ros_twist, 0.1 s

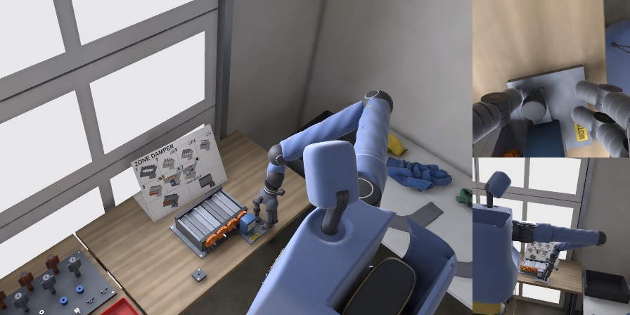R 481 -400 39, 1 17 -99, -93 36 5, 55, tips 0 -43 178, 15 34 178, -15 34 178. Base. Camera -164 689 1736, 42 -55 -72, -76 -64 5

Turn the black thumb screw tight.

twist: {linear: {x: -0.074, y: 0.002, z: -0.003}, angular: {x: 0.00, y: 0.00, z: 0.00}}
gripper: {position: 0.049}
thumb: {thumb_x: 0.000, thumb_y: 0.017, thumb_z: -0.001}
index: {index_x: 0.000, index_y: 0.000, index_z: 0.000}
middle: {middle_x: 0.000, middle_y: 0.000, middle_z: 0.000}
cmd_vel: {linear: {x: 0.000, y: 0.000}, angular: {z: 0.00}}
